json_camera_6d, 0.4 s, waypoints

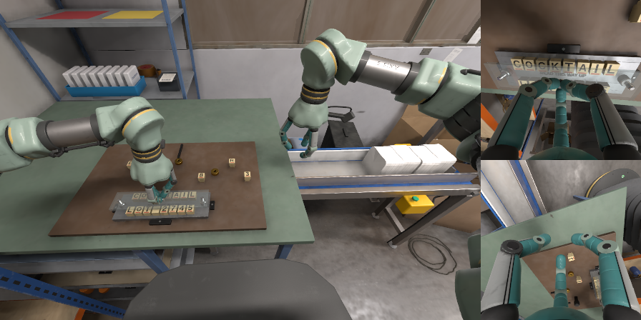R 169 -38 547, 0 70 71, -72 49 -49, 38, tips 0 -27 147, 24 14 147, -23 13 147. L -226 99 534, -11 74 66, 83 -29 47, 3, tips 0 8 145, 9 -5 147, -9 -5 147. Base. Head -3 45. Camera 1425, 0 -71 -71
{"right": {"position": [0.169, -0.038, 0.547], "rotation": [0.692, 0.511, -0.510, -0.722, 0.492, -0.486], "gripper": 0.038, "thumb": [0.000, -0.027, 0.147], "index": [0.024, 0.014, 0.147], "middle": [-0.023, 0.013, 0.147]}, "left": {"position": [-0.226, 0.099, 0.534], "rotation": [-0.541, -0.599, 0.590, 0.834, -0.294, 0.466], "gripper": 0.003, "thumb": [0.000, 0.008, 0.145], "index": [0.009, -0.005, 0.147], "middle": [-0.009, -0.005, 0.147]}, "base": [0.000, 0.000, 0.000], "head": [-0.060, 0.782]}

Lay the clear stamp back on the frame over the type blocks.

{"right": {"position": [0.164, -0.038, 0.548], "rotation": [0.746, 0.471, -0.471, -0.666, 0.530, -0.525], "gripper": 0.039, "thumb": [0.000, -0.027, 0.147], "index": [0.023, 0.014, 0.147], "middle": [-0.023, 0.013, 0.147]}, "left": {"position": [-0.227, 0.105, 0.539], "rotation": [-0.541, -0.599, 0.590, 0.834, -0.294, 0.466], "gripper": 0.013, "thumb": [0.000, -0.005, 0.137], "index": [-0.012, 0.007, 0.131], "middle": [0.013, 0.007, 0.131]}, "base": [0.000, 0.000, 0.000], "head": [-0.059, 0.782]}
